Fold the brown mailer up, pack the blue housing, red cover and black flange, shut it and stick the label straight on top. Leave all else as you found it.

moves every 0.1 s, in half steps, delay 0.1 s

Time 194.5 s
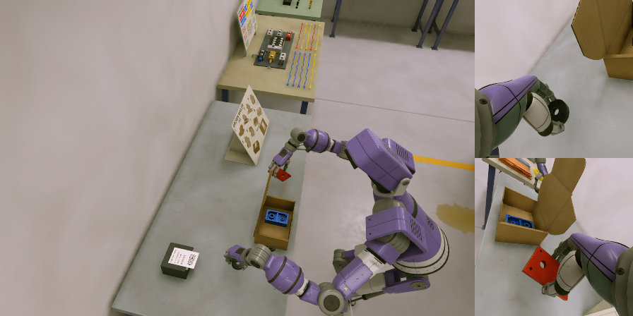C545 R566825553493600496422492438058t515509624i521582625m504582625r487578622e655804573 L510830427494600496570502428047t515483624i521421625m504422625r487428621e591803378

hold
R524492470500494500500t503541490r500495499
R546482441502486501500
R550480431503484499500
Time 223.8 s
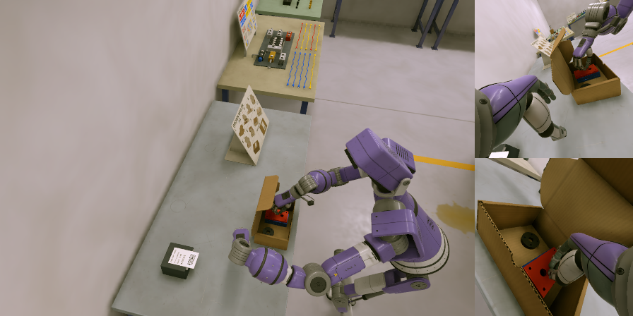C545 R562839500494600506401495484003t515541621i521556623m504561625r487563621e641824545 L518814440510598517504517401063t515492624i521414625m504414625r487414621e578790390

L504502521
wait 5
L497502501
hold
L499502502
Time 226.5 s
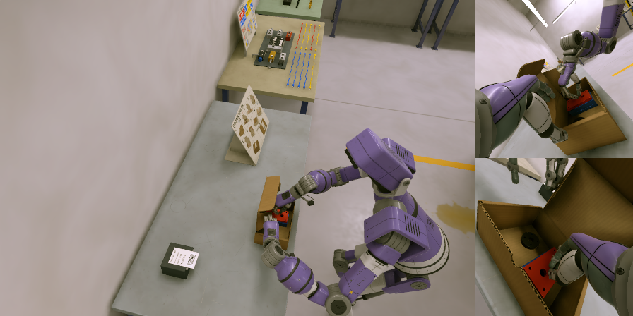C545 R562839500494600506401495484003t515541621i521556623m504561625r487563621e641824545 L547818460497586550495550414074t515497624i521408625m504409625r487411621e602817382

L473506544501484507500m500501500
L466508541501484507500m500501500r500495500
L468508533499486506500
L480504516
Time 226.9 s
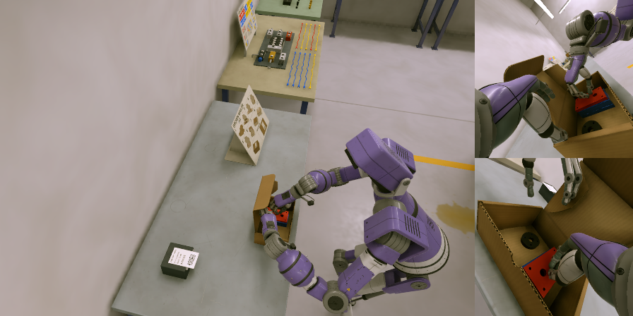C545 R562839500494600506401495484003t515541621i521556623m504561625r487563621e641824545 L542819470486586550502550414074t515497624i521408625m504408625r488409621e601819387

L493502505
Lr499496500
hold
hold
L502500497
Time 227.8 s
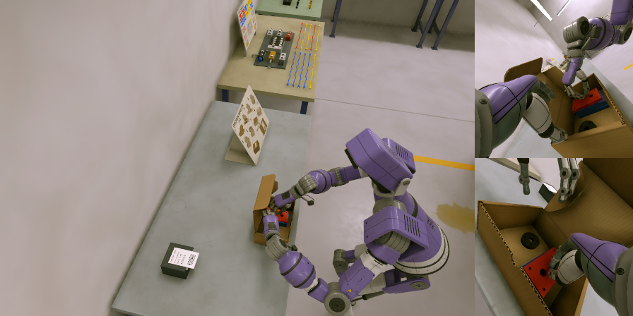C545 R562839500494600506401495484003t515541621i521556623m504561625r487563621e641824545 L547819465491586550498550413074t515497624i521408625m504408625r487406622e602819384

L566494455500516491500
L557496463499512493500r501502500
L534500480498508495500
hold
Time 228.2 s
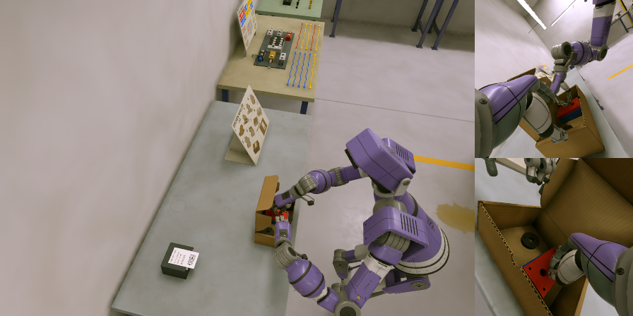C545 R562839500494600506401495484003t515541621i521557623m504561625r487563621e641824545 L560817456500587550492550414074t515497624i521408625m504408625r487407621e609818375

hold
Lr500501500
hold
hold
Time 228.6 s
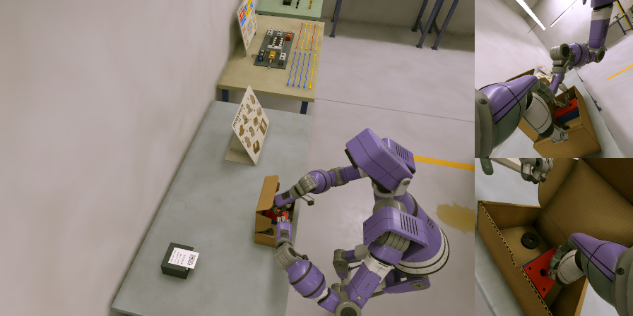C545 R562839500494600506401495484003t515541621i521556623m504561625r487563621e641824545 L560817456501587550492550414074t515497624i521408625m504408625r487408621e609817374

hold
R508500502501496498500t500489503i500507502m500503501r500502501 L495490484498498499500t500504500i500497500m500497500r500496500
R513476501500490500500t499477505i501517504m500515503r500514503 L492480466496496500500t500509500i500491500m500491500r500491500
R521446500497480510500t499463503i501533503m500533502r500532502 L490472453494494499500t500513499i500488499m500487500r500487500
R531428501495472518500t500462500i500537500m500537500r500538499 L490466449492492498500
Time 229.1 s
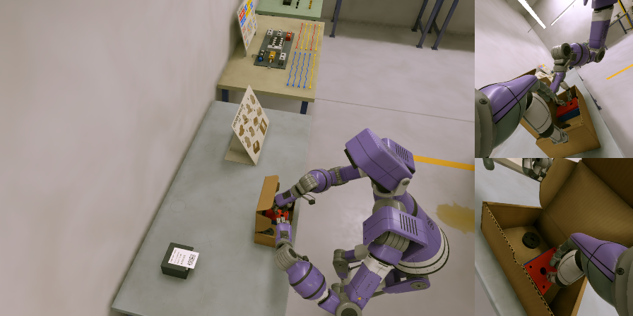C545 R564837500494600506402495481021t515530625i521565626m504566626r487568623e641824546 L559815453501587549493548413083t515502624i521404626m504405626r487404622e609816372

R541442513495468513500t501470497m500525499 L490466449492492498500i500496499
R546460528494468506500i500514497m500514498r500513497 L489464450492492498500
R557478550493462501500i500506498 L487464461492494498500
R567486569492456498500 L488462473492496498500
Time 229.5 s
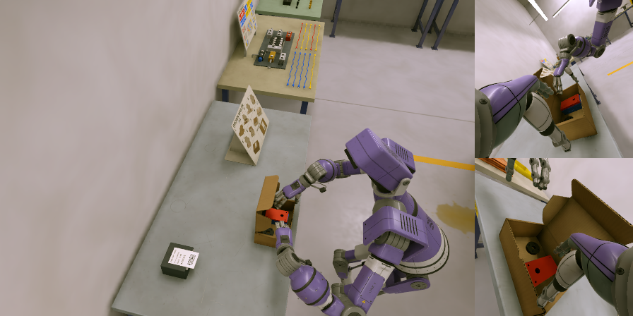C545 R571825502484599500409485460096t515490624i521602625m504603627r487605622e648819556 L557808441499590544499544410096t515511623i521395624m504395625r487395622e609809365

R561488580492456498500 L489458487494496499500
R546486583492460498500 L489452496494496499500
R517486589492470498500 L487446507496496500500
R487486593493478501500 L486444517496496500500
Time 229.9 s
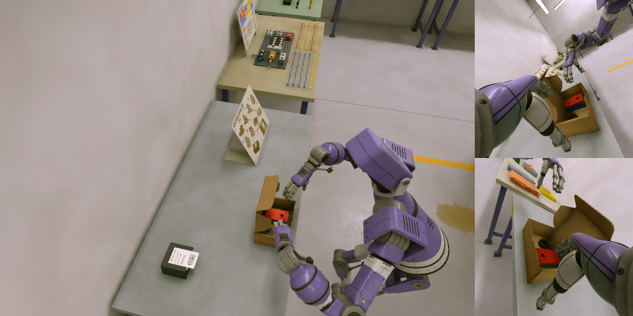C545 R584822518486598490426483435096t516488623i521606624m504606626r487607621e667805573 L555798438499592539502539408096t515511623i521395624m504395625r487395622e604803364

R462486593495480502500 L486446522496498500500
R444488588495482502500 L489450524496498500500
R425492568493482501500 L492462527496498500500
R409496548491482500500 L493474533497498501500
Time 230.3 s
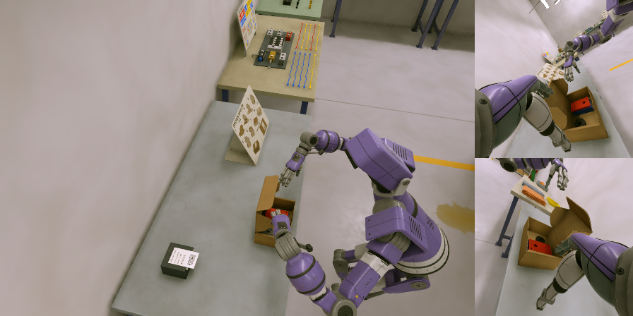C545 R577819538487598483438478425096t516488623i521606624m504606626r487607621e665800576 L552786442498593535504535407096t515511623i521395624m504395625r487395622e595796367

R398498528491484500500 L495488538497498501500
R393500511491484500500 L498496545
R402502498491482500500 L501504548498498499500
R413500484489482499500 L501510551
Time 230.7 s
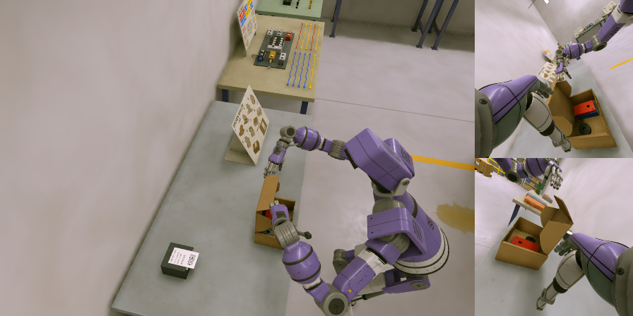C545 R553818544491596472450471418096t516488623i521606624m504606626r487607621e633798566 L551783451498594533506533406096t515511623i521395624m504395625r487395622e588794375

R431498459488482500500 L500512553500498500500
R450498438488480500500 L502512554499498502500
R464498425488480500500 L503512552499498502500
R473498421488480500500 L502512549500498500500
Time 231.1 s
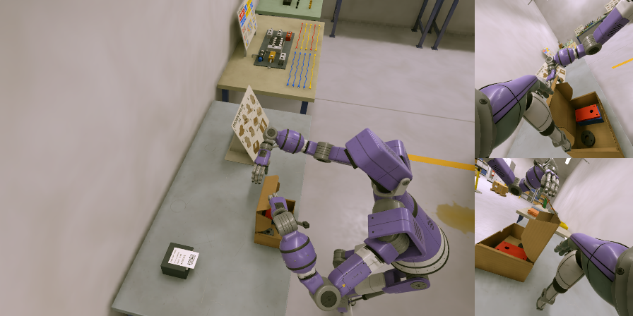C545 R541817536496593463461464415096t516488623i521606624m504606626r487607621e618793557 L551785461498595531507532405096t515511623i521395624m504395625r487395622e585795380

R478498421489482499500 L502512545500498500500
R481498432489486499500 L500508537
R488498459494490499500 L502504522500498500500
hold
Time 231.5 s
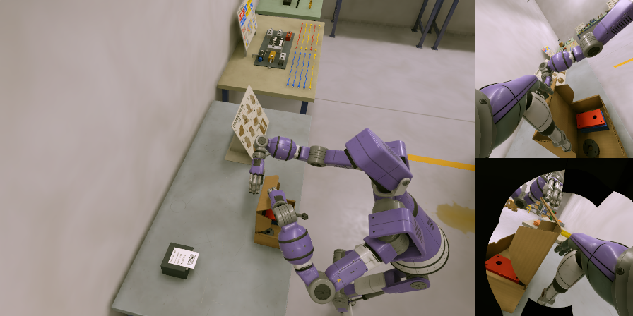C545 R536816519502589454473457414096t516488623i521606624m504606626r487607621e609790547 L551788471497595531508531405096t515511623i521395624m504395625r487395622e583797386

hold
hold
R500500500
hold
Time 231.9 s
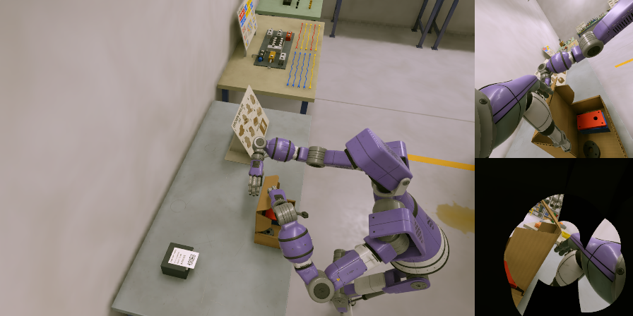C545 R536816517503589454474456414096t516488623i521606624m504606626r487607621e607789545 L551788472497595531509531405096t515511623i521395624m504395625r487395622e583797387

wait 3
R516500495 L483504502500504500500
R533500491 L475508504502506501500
R536502493 L507514499500502500500
R533504493499500502500 L547518490497496501500
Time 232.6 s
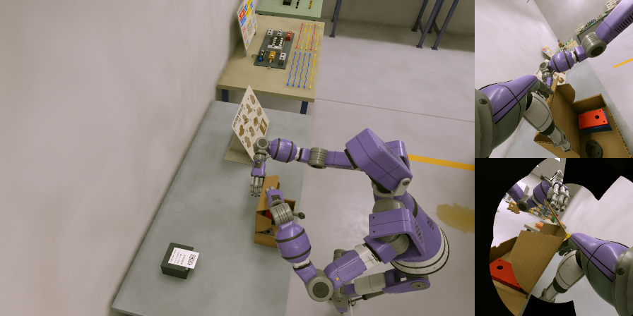C545 R539816516503589454474457414096t516488623i521606624m504606626r487607621e611794548 L549789472498595532507532405096t515511623i521395624m504395625r487395622e582797388

R533508491 L564524483
R531510490499502502500 L567530482500498500500
R527514492500502504500 L563538485
R526516494502502505500 L561542486
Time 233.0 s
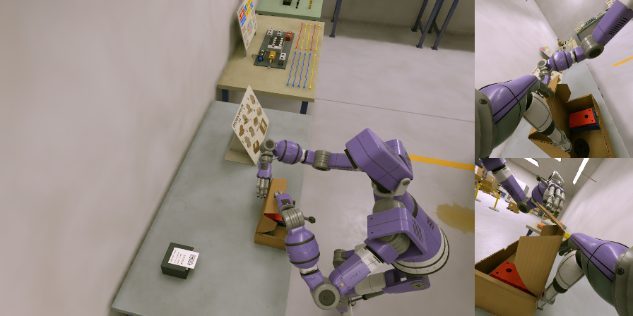C545 R546818515501589454474456414096t516488623i520607624m504606626r487607621e619801551 L560794469497595531509531405096t515511623i521395624m504395625r487395622e588801381

R524514495503502506500i501498501e532520516 L559544489
R519514495 L559548492
R515514494503500504500i502496502 L558560495
R512514495503502504500 L551570499
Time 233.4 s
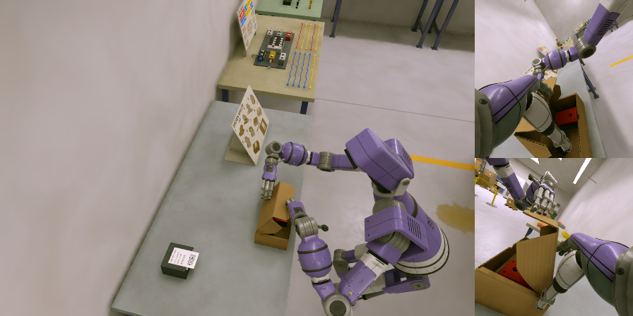C545 R551820514496589455474456414096t516488623i520608623m504606626r487607621e626806554 L574804467497595531509531405096t515511623i521395624m504394625r487394622e598807373

R511512497503502504500i502496502 L527572501
R510512499501502503500 L503570504
R507512499503500504500 L491560504
R507510499505500503500i500498501 L489544503
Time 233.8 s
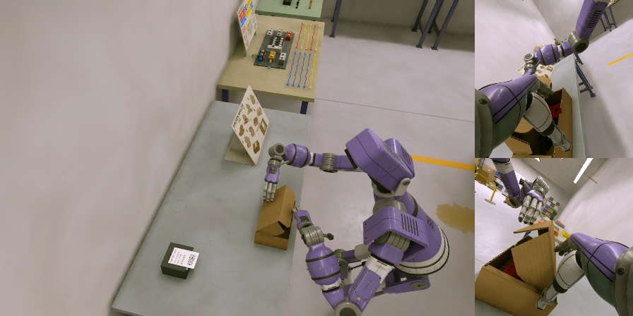C545 R553823513493590456474456414096t516488623i522605625m504606626r487607621e630809555 L580819467497595531509531405096t515511623i521395624m504395625r488394621e609812368

R505506498 L492526502
Ri500499500
R500502500500500500500i500499500
hold
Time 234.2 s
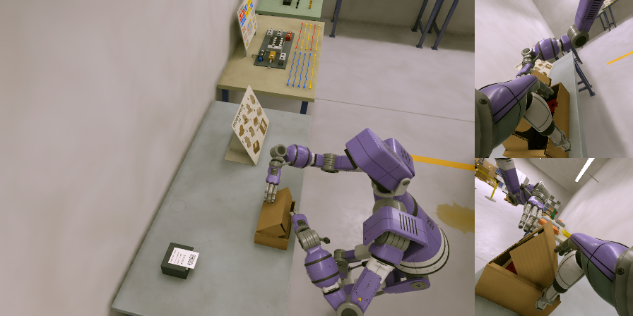C545 R554824513492590458474457413096t516488623i522605625m504606626r487607621e631810556 L579825468497595531508531405096t515511623i521395624m504395625r488394621e611814369

L498502499r499501501
R507504499504502500500 L497514501
R513508498508502502500 L497528501
R514512499511502501500i500499500 L499536502
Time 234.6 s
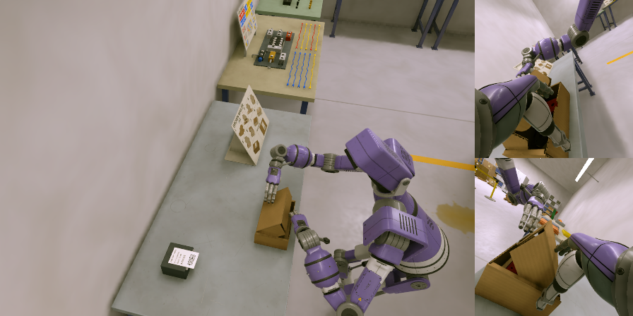C545 R555824513491591460473459413096t516488623i521606624m504606626r487607621e633811556 L578827468497595531508531405096t515511623i521395624m504395625r488394622e612814369

R513512498511502501500 L500534500
R511512497511500501500 L501526498r498501500
R511514497510500499500i500496502 L503516499
R509516496511500497500i501493502 L507506499
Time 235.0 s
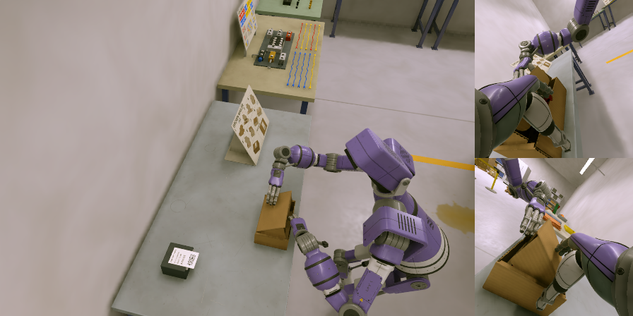C545 R557826513489593466473464411096t516488623i520607623m504606626r487607621e635811557 L579833468497595531508531405096t515511623i521395624m504395625r488395622e614816368

R509516496509498496500i501491503 L510500499r498499499
R508516498509498496500i501490503 L509498496
R508516498511500497500i502490503 L508500498r498497499
R505514498i502488503 Lr498496499
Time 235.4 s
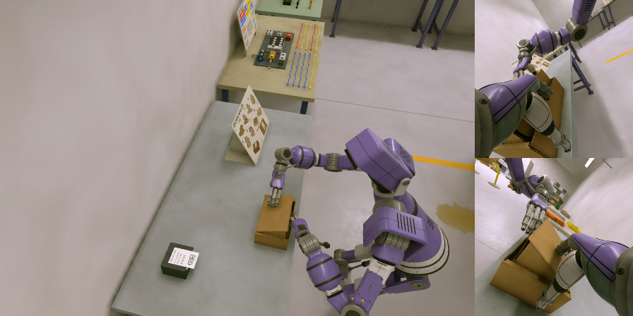C545 R559828512491595471472470409096t516488623i520607624m504606626r487607621e636811558 L581834467497595530508531405096t515511623i521395624m504395625r488397622e616816367

R503512499i502488503 L502496497r498495499
R508516498506498497500i502487504 L512488479
R515522497512498495500i502486504 L521482462r498496499
R515520497 L516478451498500499500
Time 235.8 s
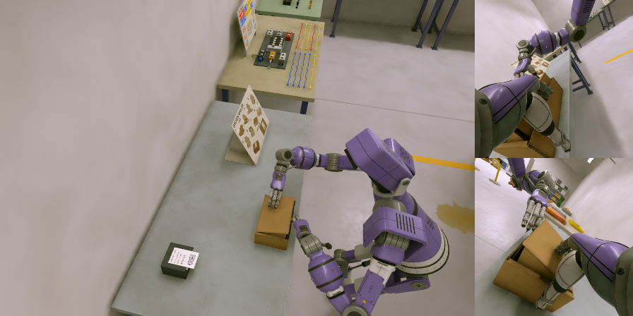C545 R560830512492596474471473408096t516488623i521604625m504606626r487607621e637811558 L583833465497595530508531405096t515511623i521395624m504395625r487394622e617814365

R514516496505498498500i501493501 L498480446497498498500r501501500
R513516498505498498500 L475480438494496499500
R511516497i501499500 L458476427492496498500
R509514496 L453476424492496498500
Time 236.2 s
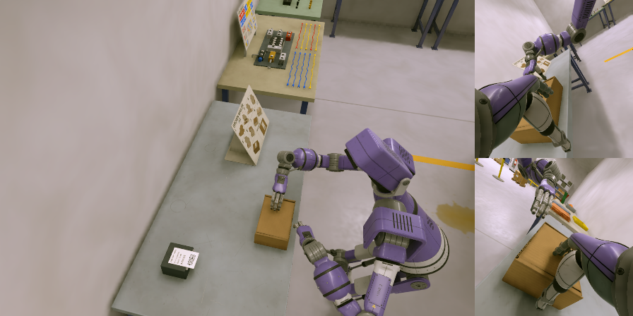C545 R563833511493597479472478407096t516488623i521597626m504606626r487607621e639812559 L582828453497596528510528405096t515511623i521395624m504395625r487393621e621803354

L451476420491496500500
L451476420491496500500
Ri503497501 L454476422489496499500e506458481
L458478431492496498500e501470489
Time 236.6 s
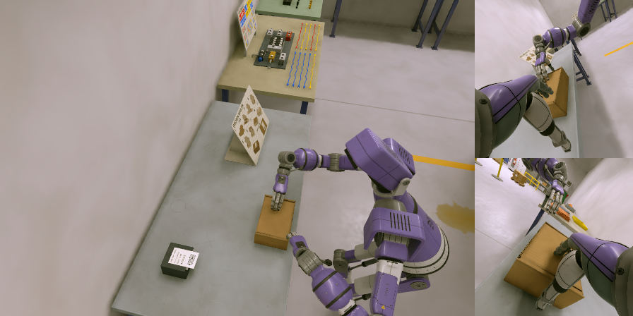C545 R563833511492597478471477407096t516488623i519598626m504607625r487607621e640813559 L572823436497597522513522403096t515511623i521395624m504395625r487393621e622790346

Ri504497501m501498500 L467482445494496499500
L481490469496498500500
L492498489
Ri505497501
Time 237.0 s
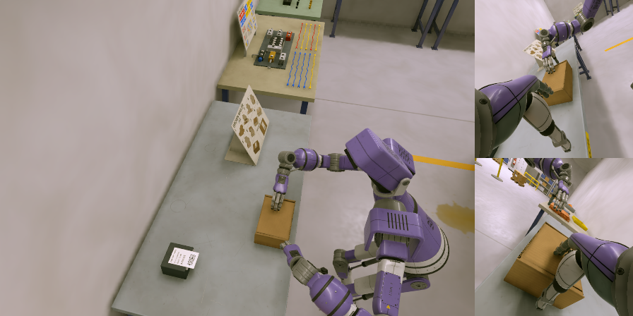C545 R563834511492597478471477407096t516488623i519598626m504607625r487607621e640813559 L565819424497598518515518403096t515511623i521395624m504395625r487393621e623785344

Ri505498501
R505506496 L496500503500498500500t500499501m500502500r501504500
R505478496i505498500m500498500 L477498521506490506500t500494501i500506501m500508500r501510500
R502448501504500497500i504498500 L452498542512480511500t500489501i500510501m500512500r500513500
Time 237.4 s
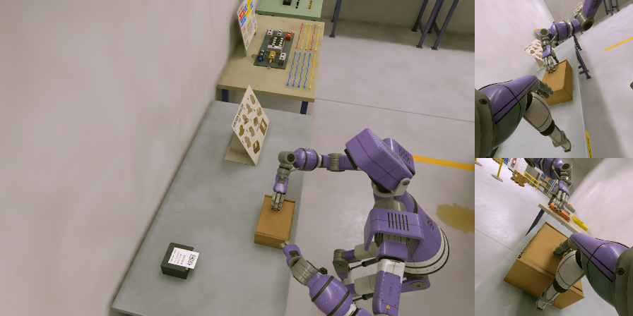C545 R564833511493597478471477407096t516488623i521599626m505606625r487607621e640813559 L565819424497598517516518403096t515512623i521395624m504395625r487395621e622785344

R495440518503504499500i500504499m499501500 L437498556516474516500t500486501i500510501m500512500r500513500
R491454536503508499500i497508498 L429498566518470517500i500511500m500512500r500513500
R486478566501514498500i497507498 L428498568520470518500i500512500m500512500r500513500
R483498589500520500500i498505499 L428498568520470518500t500497499i500511500m500512500r500513500
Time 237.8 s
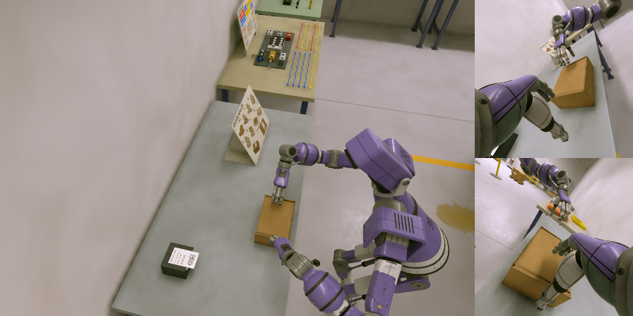C545 R563823515493598481468480407096t516488623i523601626m504606625r487607621e637808562 L552819435484595526530530409072t515496626i521408626m504410625r488412621e617794350

R479508603500524500500 L428498568519470520500t500492500i500512500m500512500r500512500
R480512606503524499500 L430498564519470520500t500490500i500512500m500511500r500505500
R481512608503524499500 L438498557516474516500t500491500i500510500m500505500r500504500
R479512607503524499500 L450498548514478512500t500491500m500504500r500503500
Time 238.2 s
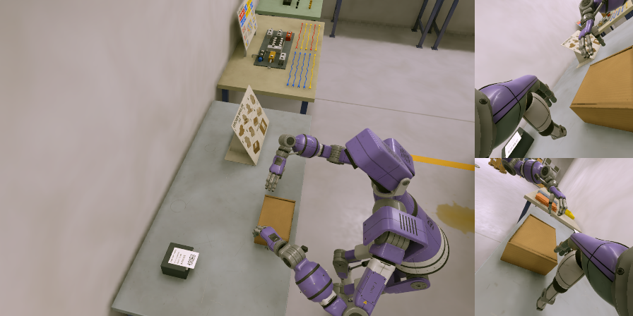C545 R559824536491598482453480414096t516488623i521604625m504606625r487607621e641805567 L535818450465588533544547423049t515489625i521424626m504426626r488426621e610808363

R481512597503522499500 L472498530509486509500t500498500i500501500m500501500
R484508578503518499500 Lt501491498i500507499m500504499
R492504544502512501500 Lt500497500i500501500m500501500
Lt500495499i500502499m500501499
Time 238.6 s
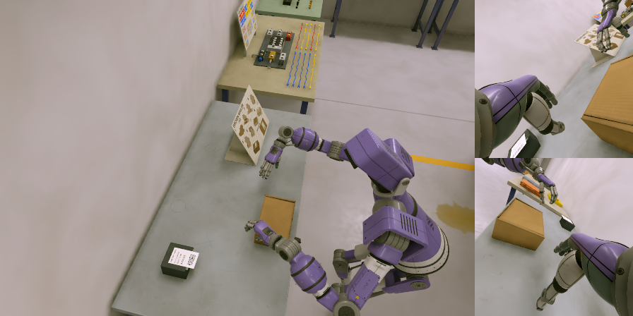C545 R555826557489598485440481422096t516488623i521604625m504606625r487607621e641801569 L528817457457583535548554431036t515481625i521430625m504430625r488429621e608815372

L500502500t501485497i500506498m500504499
R500500500 Lt500499500i500498500m500499500
hold
hold
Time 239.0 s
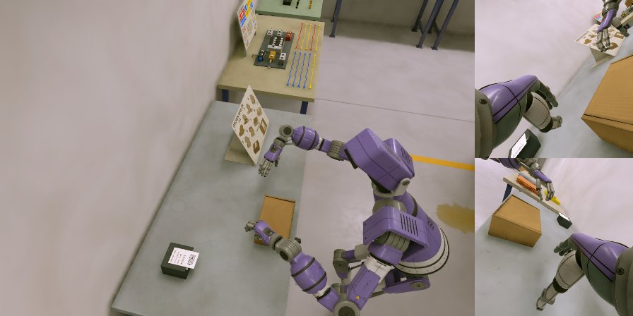C545 R555826559488598486438481424096t516488623i521604625m504606625r487607621e641801570 L528817456456583535548554431022t516470623i521435624m504432624r488429621e609815372

R501500498
hold
hold
R500498500
hold
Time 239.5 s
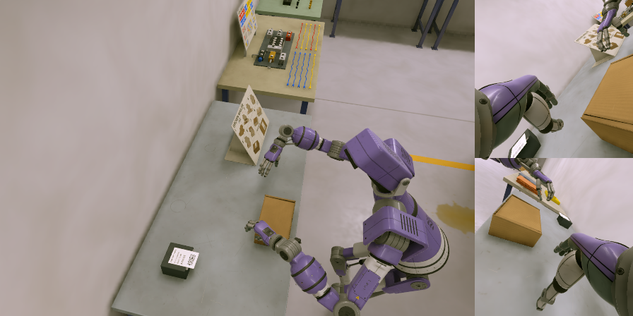C545 R555826559488598486438481424096t516488623i521604625m504606625r487607621e642801570 L528817456456583535548554431032t515477624i521430625m504430625r488429621e609815372

hold
B504498500
B514492501
B525486502
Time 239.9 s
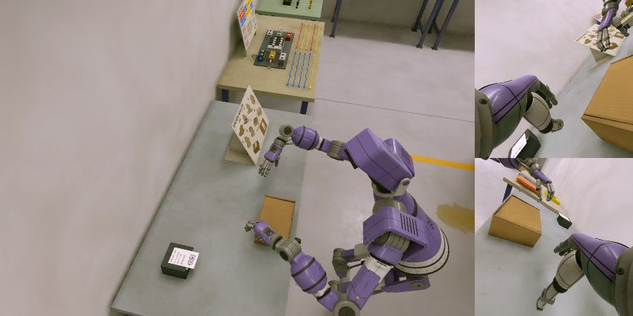C545 R555826559488598486438481424096t516488623i521604625m504606625r487607621e641801570 L528817457456583535548554431032t515477624i521430625m504430625r488429621e608815373

B528484503
R498504503 B521488502
hold
hold
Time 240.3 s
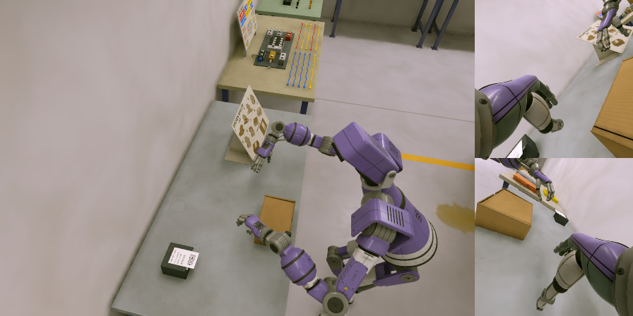C545 R544827568489598485439481423096t516488623i521604625m504606625r487607621e632801578 L518818465456583534549554431032t515477624i521430625m504430625r488429621e600815381

hold
hold
hold
hold
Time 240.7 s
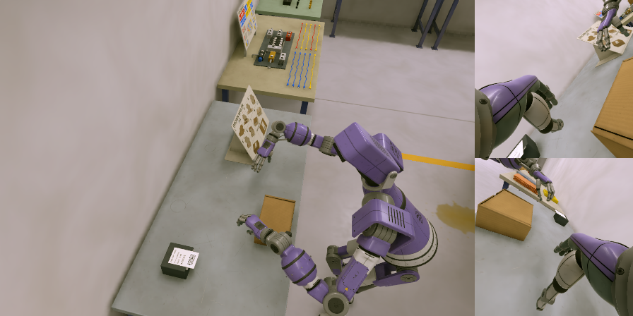C545 R546826567488598486439481423096t516488623i521604625m504606625r487607621e632801578 L519817464456583534549554432032t515477624i521430625m504430625r488429621e600815380

hold
L477498480506490506500
L449496460512480511500
L437496449516476513500
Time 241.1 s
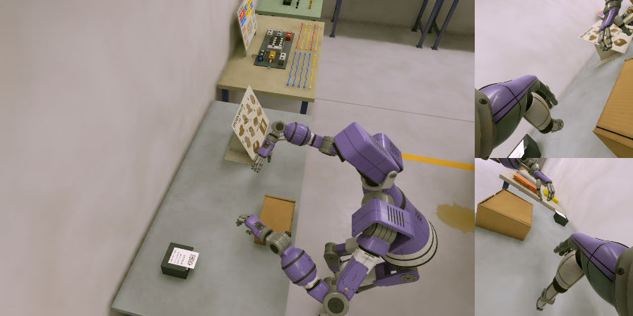C545 R545826567488598486439481423096t516488623i521604625m504606625r487607621e632801578 L517817462454582534550556434032t515477624i521430625m504430625r488429621e601816381

L433496444516474516500
L429496442518472517500
L426496443518472517500
L428496444516472516500
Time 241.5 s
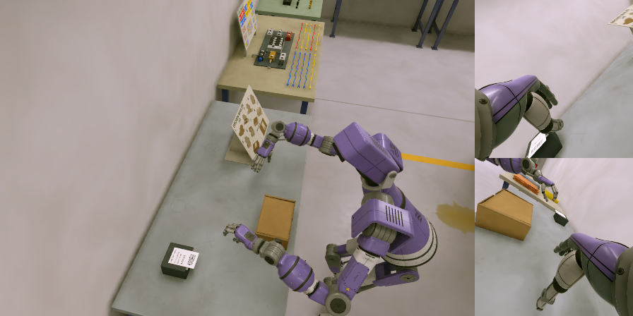C545 R545826567488598486439481423096t516488623i521604625m504606625r487607621e632801578 L502816450439571534554569452032t515477624i521430625m504430625r488429621e603819383

L426496443518470517500
L428496444518470517500
L429494447516472516500
L438496454513474514500
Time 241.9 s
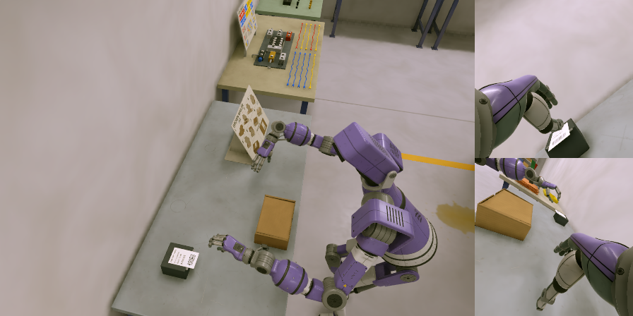C545 R545826567488598486439481423096t516488623i521604625m504606625r487607621e632801578 L485814438424559528553581474032t515477624i521430625m504430625r488429621e601823392

L452496462511480513500
L472498480507488508500
hold
hold
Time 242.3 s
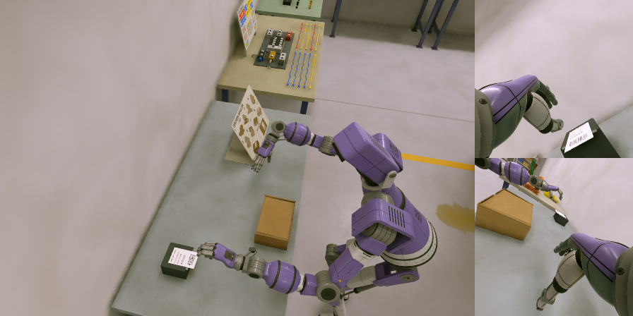C545 R545826567488598486439481423096t516488623i521604625m504606625r487607621e632801578 L475813429416550521548587488032t515477624i521430625m504430625r488429621e597824399

hold
L500500500
hold
L501520498
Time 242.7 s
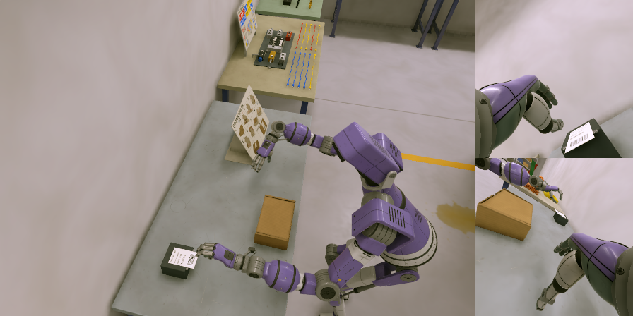C545 R545826567488598486439481423096t516488623i521604625m504606625r487607621e632801578 L474813429416550521548587488032t515477624i521430625m504430625r488429621e597825400

L505556498
L502578501
L489580503
L476562505
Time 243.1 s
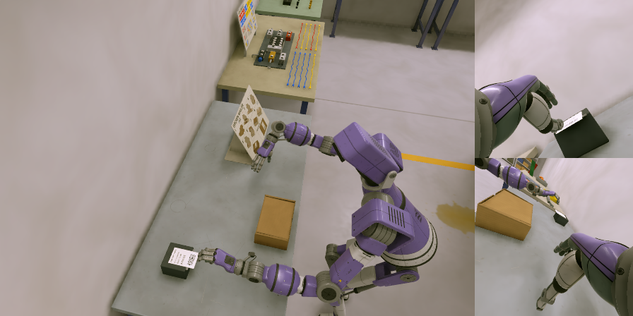C545 R545826567488598486439481423096t516488623i521604625m504606625r487607621e632801578 L475826430416550521548587488032t515477624i521430625m504430625r488429621e599825399

L466538508
L458518509
L457508511
L468502508
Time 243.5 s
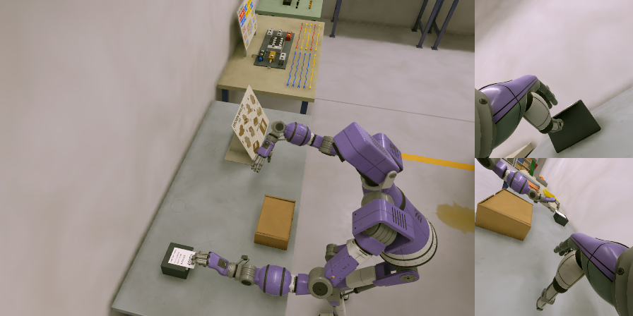C545 R545826567488598486439481423096t516488623i521604625m504606625r487607621e632801578 L467833431416549521548587488032t515477624i521430625m504430625r488429621e591820400

L484500505
hold
hold
hold
hold
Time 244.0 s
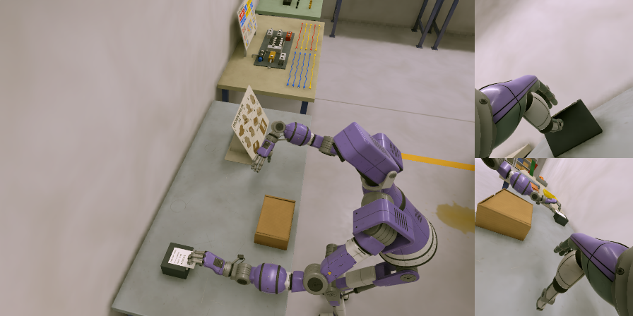C545 R545826567488598486439481423096t516488623i521604625m504606625r487607621e632801578 L464833432416550521548587488032t515477624i521430625m504430625r488429621e586816403

Lt500498500i500502500m500502500r500502500
Lt500495500i500504500m500504500r500504500
Lm500504500r500504500
Lt500496500i500504500m500504500r500504500
Lt500496500i500504500m500504500r500504500
Li500504500m500504500r500504500
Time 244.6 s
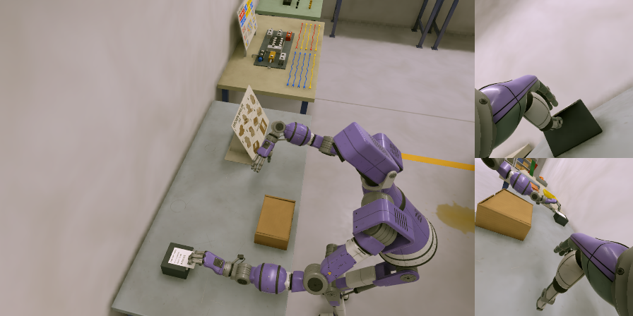C545 R545826567488598486439481423096t516488623i521604625m504606625r487607621e632801578 L464833432416550521548587488023t515472624i521434625m504434625r488434621e586816403

Lt499496500i500504500m500504500r500504500
Lt499496500i500504500m500504500r500504500
Lt500496500i500504500m500504500r500504500
Lt500496500i500504500m500504500r500504500
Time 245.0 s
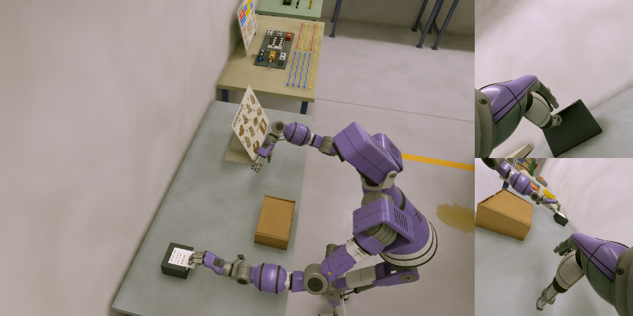C545 R545826567488598486439481423096t516488623i521604625m504606625r487607621e632801578 L464833432416550521548587488013t515468624i521439625m504439625r488439621e586816403

Lt500496500i500504500m500505500r500504500
Lt500496500i500505500m500505500r500504500
Lt500496500i500505500m500505500r500504500
Lt500496500i500505500m500505500r500504500
